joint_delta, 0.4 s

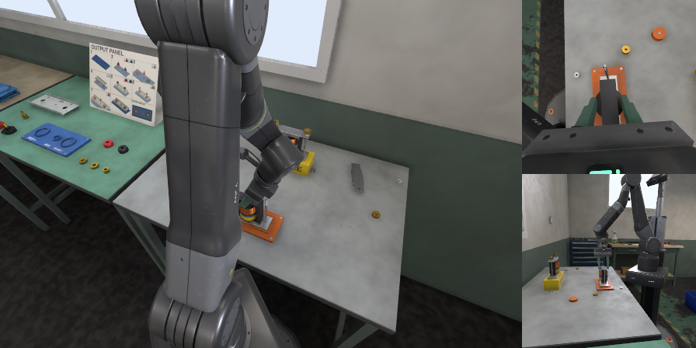R joints 46 29 110 39 45 67, 333 -212 912, 34 28 -90, 62 -78 -1, 44. Torso joints 466. Base. Head -27 47. Camera -98 -38 1508, 61 -31 -73, -45 -89 0

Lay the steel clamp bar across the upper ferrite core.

R523467479476536550500 B500500500 E501500
